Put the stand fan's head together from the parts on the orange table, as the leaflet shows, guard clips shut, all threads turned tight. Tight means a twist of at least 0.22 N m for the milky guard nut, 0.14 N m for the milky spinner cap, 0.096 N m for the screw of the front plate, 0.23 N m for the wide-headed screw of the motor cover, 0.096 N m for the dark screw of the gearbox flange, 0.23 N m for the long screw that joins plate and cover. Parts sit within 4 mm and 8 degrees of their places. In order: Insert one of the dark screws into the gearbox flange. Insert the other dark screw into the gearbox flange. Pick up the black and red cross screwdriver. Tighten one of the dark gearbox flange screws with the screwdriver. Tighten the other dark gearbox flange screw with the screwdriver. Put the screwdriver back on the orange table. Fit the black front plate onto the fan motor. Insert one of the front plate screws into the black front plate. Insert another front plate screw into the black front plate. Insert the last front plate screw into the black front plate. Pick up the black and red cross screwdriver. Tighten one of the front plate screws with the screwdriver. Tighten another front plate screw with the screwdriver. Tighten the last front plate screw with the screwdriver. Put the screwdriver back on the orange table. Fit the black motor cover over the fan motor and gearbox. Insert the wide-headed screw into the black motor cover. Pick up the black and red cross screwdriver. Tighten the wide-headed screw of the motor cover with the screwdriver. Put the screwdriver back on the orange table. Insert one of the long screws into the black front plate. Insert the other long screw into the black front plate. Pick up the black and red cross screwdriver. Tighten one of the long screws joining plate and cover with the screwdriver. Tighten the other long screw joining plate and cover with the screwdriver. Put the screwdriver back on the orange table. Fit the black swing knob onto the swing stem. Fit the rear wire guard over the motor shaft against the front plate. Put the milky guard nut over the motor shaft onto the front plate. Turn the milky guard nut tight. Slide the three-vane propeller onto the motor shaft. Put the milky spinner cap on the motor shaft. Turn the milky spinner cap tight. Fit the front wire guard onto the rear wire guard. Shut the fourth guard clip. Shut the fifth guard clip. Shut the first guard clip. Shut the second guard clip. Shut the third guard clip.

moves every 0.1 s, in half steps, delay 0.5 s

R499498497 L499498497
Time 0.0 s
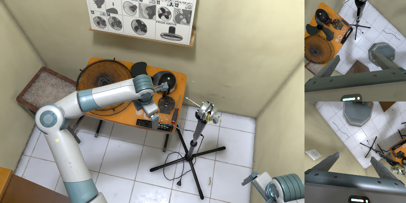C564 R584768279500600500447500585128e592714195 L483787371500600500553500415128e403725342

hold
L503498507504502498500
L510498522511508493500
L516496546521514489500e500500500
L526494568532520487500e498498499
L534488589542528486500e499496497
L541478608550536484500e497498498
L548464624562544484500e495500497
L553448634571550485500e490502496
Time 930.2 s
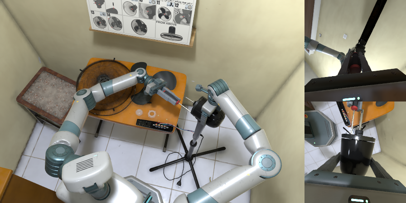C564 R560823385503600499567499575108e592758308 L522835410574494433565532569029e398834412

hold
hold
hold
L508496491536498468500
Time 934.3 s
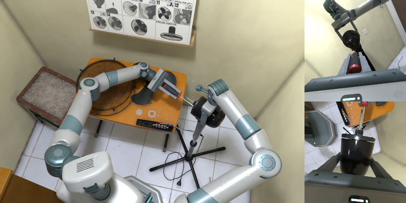C564 R560823385503600499567499574108e592758308 L524837421574494433436523427029e408813420

L506490509387508602500
L506490509384510602500
L506490506384510602500
L502494504390510597500
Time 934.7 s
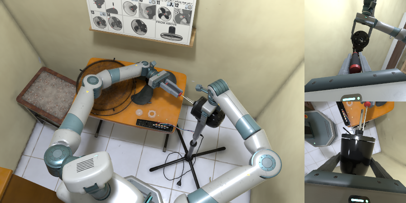C564 R560823385503600499567499574108e592758308 L526836423574494433442443442029e412808421

L500494500421506571500
L499498497
hold
L498498499494500506500
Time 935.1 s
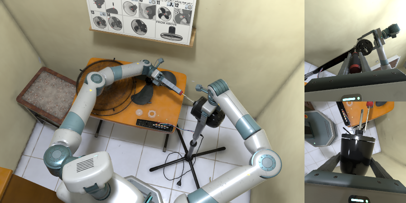C564 R560823385503600499567499574108e592758308 L527835424574494433487401495029e416803422

hold
hold
hold
L501498494
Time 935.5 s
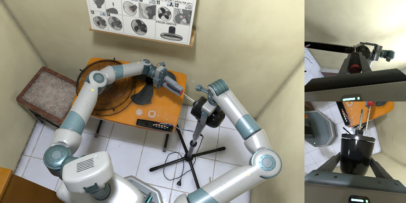C564 R560823385503600499567499574108e592758308 L527835425574494433517406528029e417801422

L506498490
L511498486
L511498486
L507498488
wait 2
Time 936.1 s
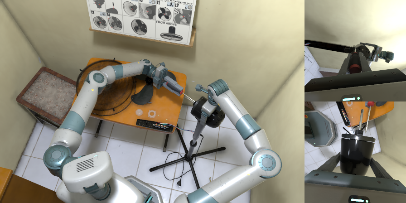C564 R560823385503600499567499574108e592758308 L528835425574494433518406529029e417801422

hold
L501496498
hold
hold
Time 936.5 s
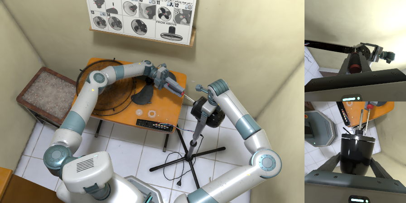C564 R560823385503600499567499574108e592758308 L529835423574494433518406529029e418801422

hold
hold
L499498497
L502498497
L505498492
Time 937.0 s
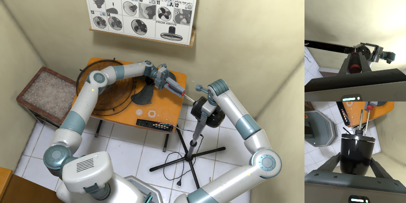C564 R560823385503600499567499574108e592758308 L530835423574494433518406529029e418801422

L509496489
hold
L504496493
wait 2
L503498495532498471500
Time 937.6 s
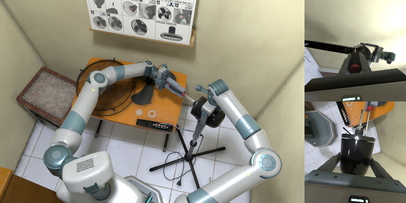C564 R560823385503600499567499574108e592758308 L531835422574494433518406529029e419801421

L504498493568496441500e510516495
L504498493594492417500e505522496
L503498492606490406500
L503498492608490402500
L504498493611490402500
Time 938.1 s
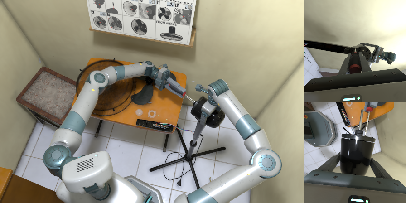C564 R560823385503600499567499574108e592758308 L531835422574494433518406528029e419801421

L504498493611490402500
L504498493612490400500
L504498493612490400500
L504498493612490400500e501530491
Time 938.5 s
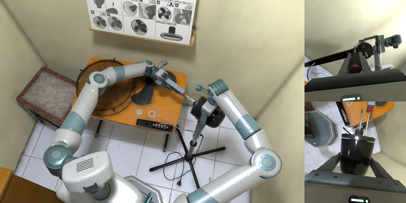C564 R560823385503600499567499574108e592758308 L531835422574494433476405482029e417804421

L504498493612490400500
L504498493613490398500
L504498493613490398500
L504498493613490398500
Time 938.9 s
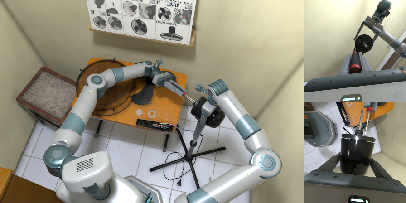C564 R560823385503600499567499574108e592758308 L531835422574494433438455436029e415809420

L504498493612490400500
L504498493612490400500
L504498493612490400500e508528486
L504498493613490398500e507526485
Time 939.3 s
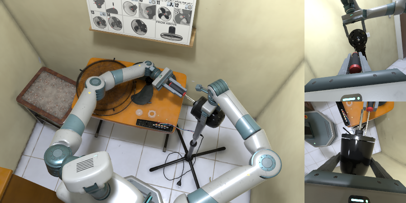C564 R560823385503600499567499574108e592758308 L531835422574494433438533429029e415814419

L504498493613490398500
L504496493613490398500
L504498493613490398500
L504498493612490400500
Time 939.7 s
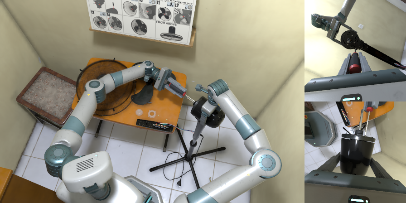C564 R560823385503600499567499574108e592758308 L531835422574494433476591466029e414819417

L504498493612490400500
L503498492612490400500
L503498492613490398500
L504498493613490398500e515524483
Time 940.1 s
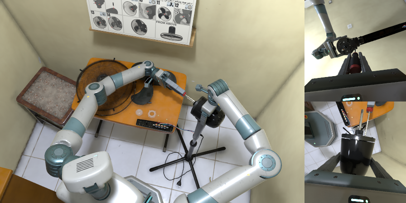C564 R560823385503600499567499574108e592758308 L531835422574494433529593524029e415822416

L504498493613490398500e517522485
L504498493613490398500e518520486
L504498493612490400500
L503498492612490400500
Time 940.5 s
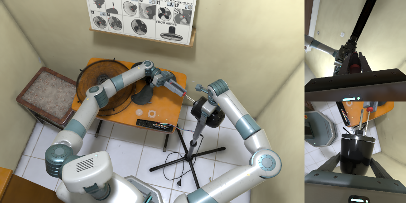C564 R560823385503600499567499574108e592758308 L531834422574494433564538567029e415827413

L503498495612490400500
L503498495607490404500
L503498495579494429500
L503498495548496457500
